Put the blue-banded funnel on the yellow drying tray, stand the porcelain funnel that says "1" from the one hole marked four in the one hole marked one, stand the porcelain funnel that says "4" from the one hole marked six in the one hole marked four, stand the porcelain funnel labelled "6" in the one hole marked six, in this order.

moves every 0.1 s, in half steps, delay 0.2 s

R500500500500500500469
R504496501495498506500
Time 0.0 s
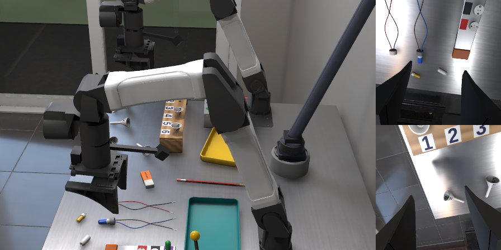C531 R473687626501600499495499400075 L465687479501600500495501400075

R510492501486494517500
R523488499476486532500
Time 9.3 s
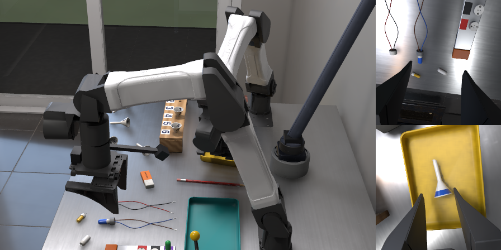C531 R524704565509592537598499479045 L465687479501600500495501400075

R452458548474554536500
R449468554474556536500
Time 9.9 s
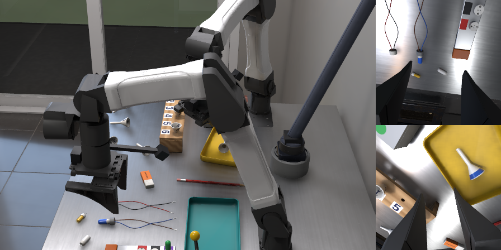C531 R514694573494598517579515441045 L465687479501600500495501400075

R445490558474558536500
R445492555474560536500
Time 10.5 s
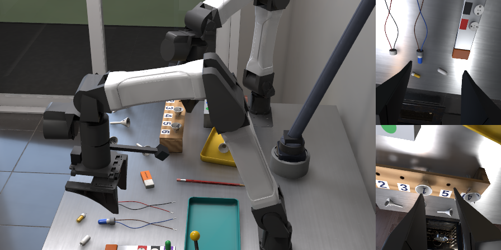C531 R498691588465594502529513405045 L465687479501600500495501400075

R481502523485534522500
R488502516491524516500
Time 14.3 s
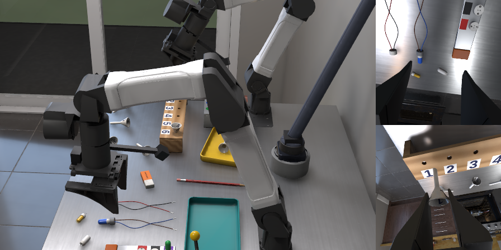C531 R494687622452588500501501400029 L465687479501600500495501400075

R500504506
hold
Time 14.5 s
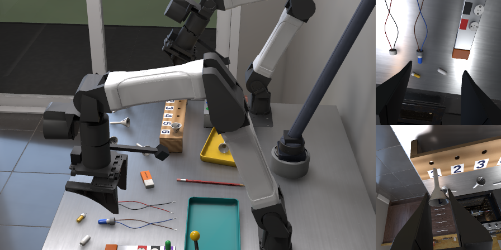C531 R494688625452588500501501400029 L465687479501600500495501400075

hold
R501508501500500503500
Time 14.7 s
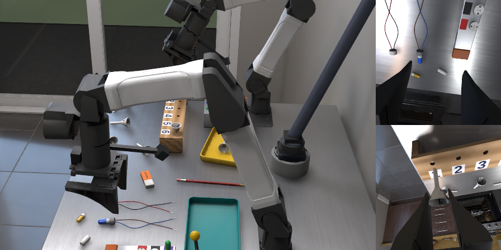C531 R494688625452588500501501400029 L465687479501600500495501400075

R501514501
R501514501
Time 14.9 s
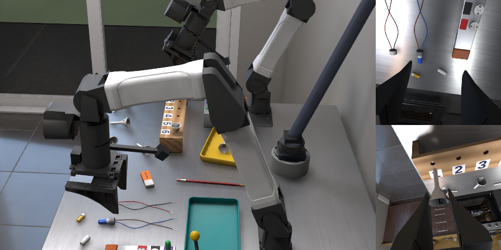C531 R494688625452588500501501400029 L465687479501600500495501400075

hold
hold
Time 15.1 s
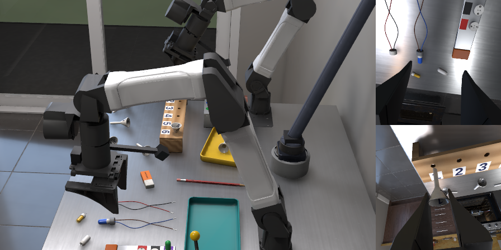C531 R495689625451587500501501400029 L465687479501600500495501400075

hold
R499500504
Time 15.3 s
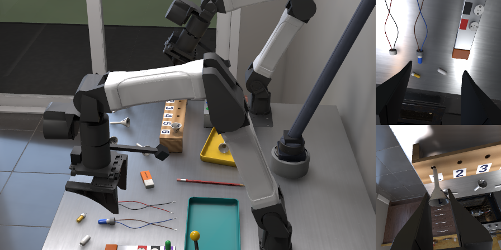C531 R495690625452587500501501400029 L465687479501600500495501400075

R497500506
hold
hold
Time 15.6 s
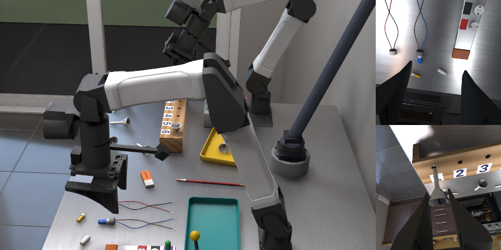C531 R495690625452587500500501400029 L465687479501600500495501400075

hold
R496506502500500500500
R496512499499502499500
R497524500
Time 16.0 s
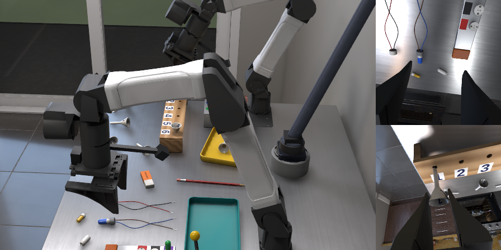C531 R495690626451587501500501400029 L465687479501600500495501400075

R500534500499502501500
R504548498
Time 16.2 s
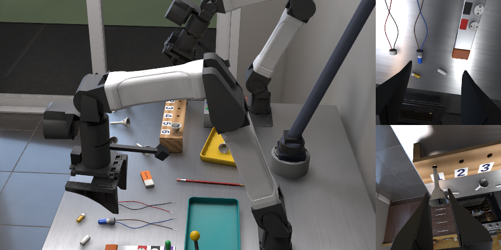C531 R494690626451587501500501400029 L465687479501600500495501400075

R504556498
R503546500499502499500
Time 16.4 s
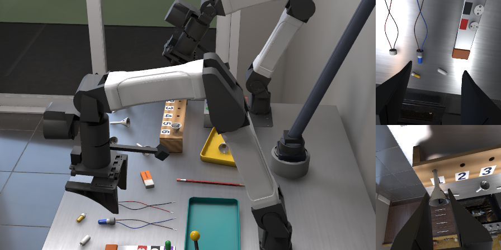C531 R494693626451587501500501400029 L465687479501600500495501400075

R500532500
hold
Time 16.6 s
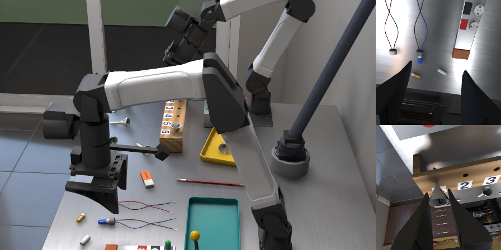C531 R495698625451587501500501400029 L465687479501600500495501400075

hold
hold
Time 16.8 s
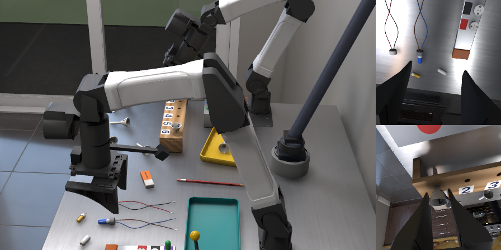C531 R495700625451587501500500400029 L465687479501600500495501400075

R500508500500500500515
hold
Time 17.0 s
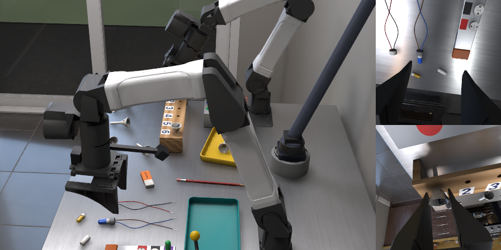C531 R495700626452587501500500400029 L465687479501600500495501400075

hold
hold
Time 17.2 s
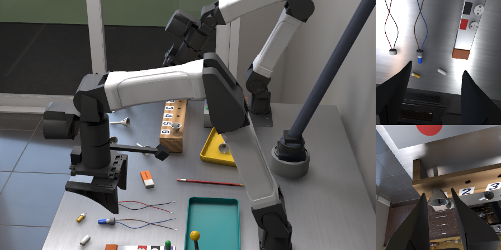C531 R495700625451587501500501400044 L465687479501600500495501400075

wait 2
R497466500499500501500
R494432495500500503500
R492428471500500500500
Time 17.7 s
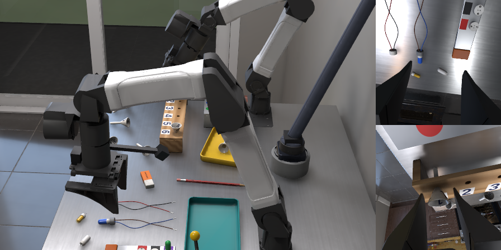C531 R495700626451587501500501400044 L465687479501600500495501400075

R488448442501500499500
R491474404501500496500
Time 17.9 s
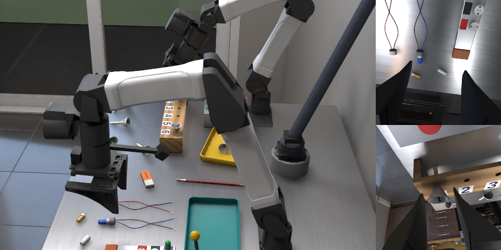C531 R495699625452588500500500400044 L465687479501600500495501400075

R492486377501500493500
R492490363
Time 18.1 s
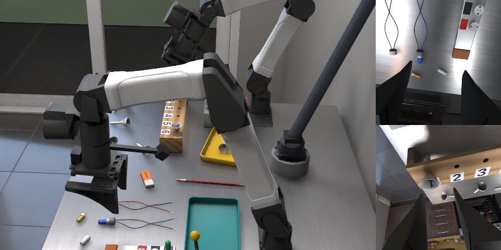C531 R494692623452588501500500400044 L465687479501600500495501400075

R493492359503502497500
R496498356504502501500
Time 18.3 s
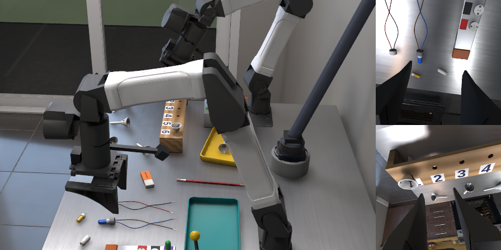C531 R494691614453588500500501400044 L465687479501600500495501400075

R496502353
R496506367503498506500
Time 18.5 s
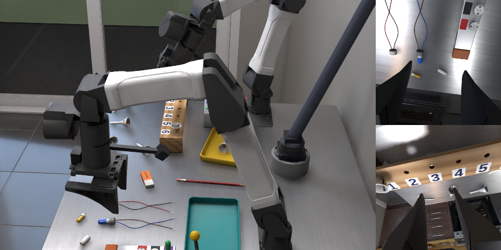C531 R493690602455589500500501400044 L465687479501600500495501400075

R495506388502498507500
R498508418500498508500
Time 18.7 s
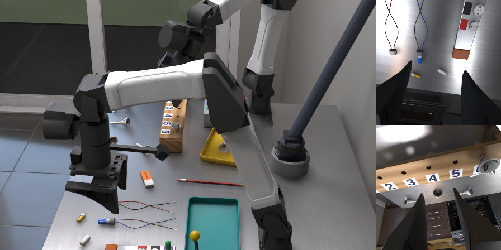C531 R492690587454589502500502400044 L465687479501600500495501400075

R497508442
R496506466
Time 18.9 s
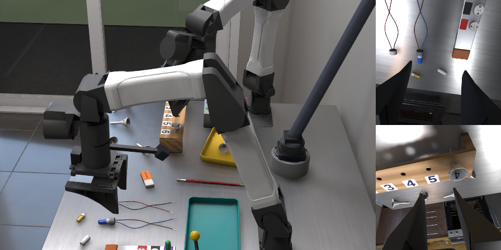C531 R492691579453588502500502400044 L465687479501600500495501400075

hold
hold
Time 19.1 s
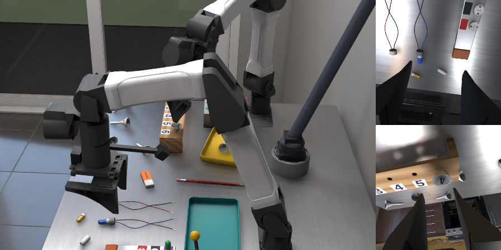C531 R492692572451587502501502400044 L465687479501600500495501400075

hold
R492524500500504503500
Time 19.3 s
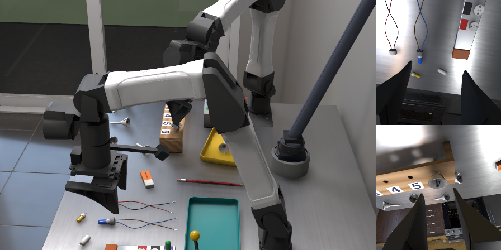C531 R493692571451587502501502400044 L465687479501600500495501400075

R490548507500506500500
R496556510
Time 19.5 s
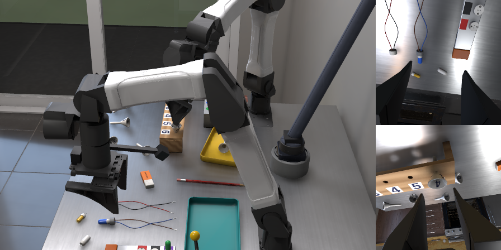C531 R493693571451587502501502400044 L465687479501600500495501400075

R502544510
R502526507501502499500
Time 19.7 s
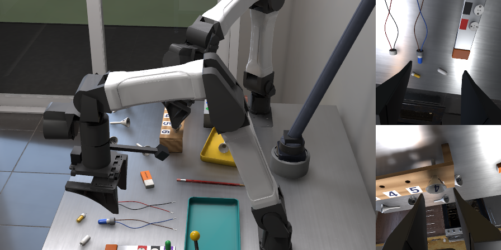C531 R492696571451587502500502400044 L465687479501600500495501400075

R499516504
hold
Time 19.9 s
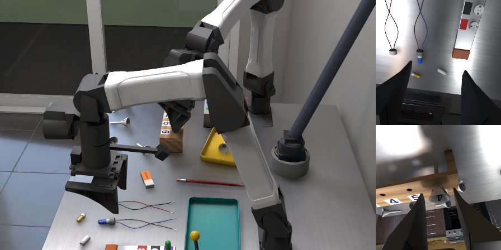C531 R492699571451587502500502400044 L465687479501600500495501400075

hold
R500510506501502499482
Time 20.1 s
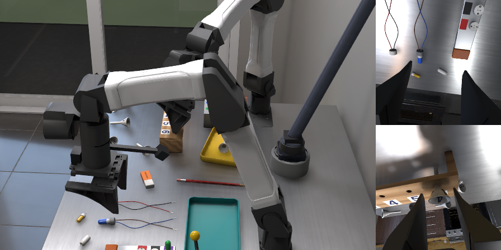C531 R492699571451587502500502400044 L465687479501600500495501400075

hold
hold
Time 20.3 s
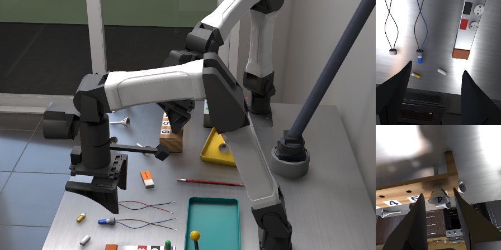C531 R492699571451587502500502400044 L465687479501600500495501400075

R500510506501502499494
hold
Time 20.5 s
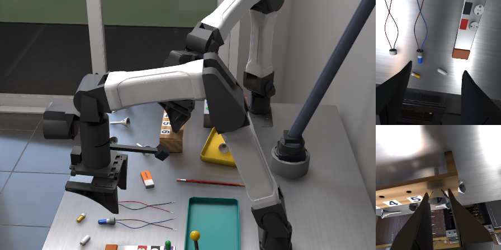C531 R492700571451587502500502400029 L465687479501600500495501400075

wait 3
R497488503500502500500
R494468503497502503500
R496450502
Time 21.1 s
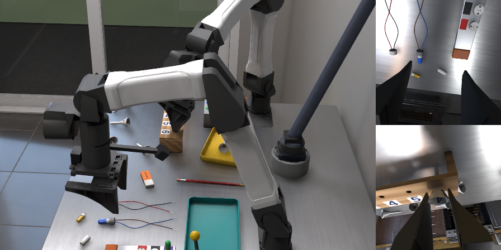C531 R492700571451587502500502400029 L465687479501600500495501400075

R494438500
R497428500496500504500
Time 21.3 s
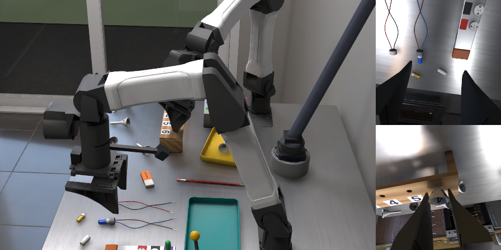C531 R492699571451587502500502400029 L465687479501600500495501400075

R499426504497500503500
R502442524500498500500
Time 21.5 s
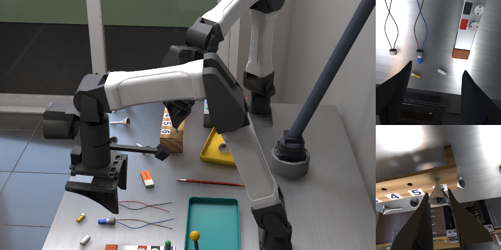C531 R492696571451587502500502400029 L465687479501600500495501400075

R504462548501498499500
R504480575
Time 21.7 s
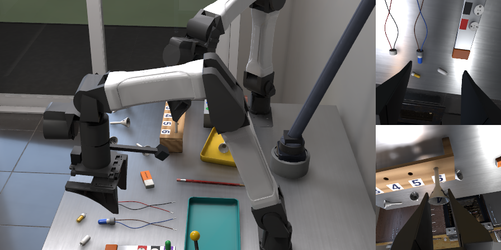C531 R492691571451587502500502400029 L465687479501600500495501400075

R501490592
R506504593501500501500
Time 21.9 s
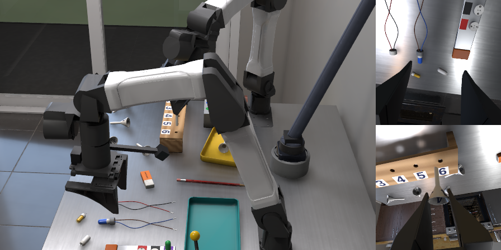C531 R492687574451587502500502400029 L465687479501600500495501400075

R507514578503498500500
R506516552
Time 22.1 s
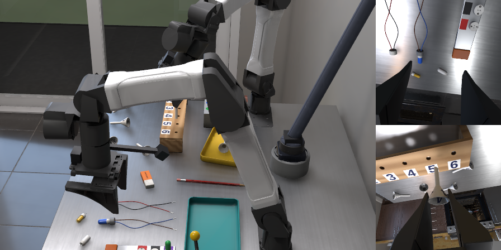C531 R492685582451587502500502400029 L465687479501600500495501400075

R504514531
hold
